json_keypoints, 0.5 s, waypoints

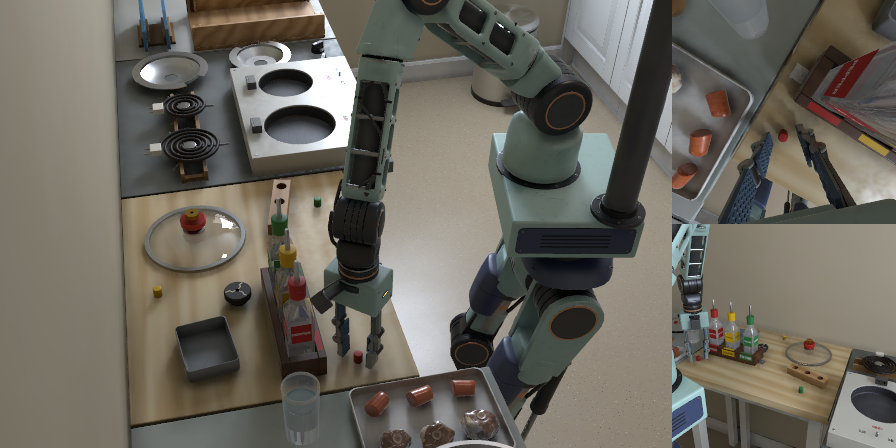R 357 285 888, -1 1 -100, 87 -50 -1, 42. Base. Camera 378 1264 1972, 1 -77 -64, -100 -1 0
{"arm": {"points": [357.2, 284.6, 1007.6, 329.6, 300.9, 887.8, 383.4, 269.9, 887.3]}, "base": [0.0, 0.0, 0.000]}

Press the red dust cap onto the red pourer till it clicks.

{"arm": {"points": [356.7, 285.1, 1007.5, 347.1, 290.4, 887.5, 365.3, 279.9, 887.4]}, "base": [-0.2, 0.4, 0.000]}
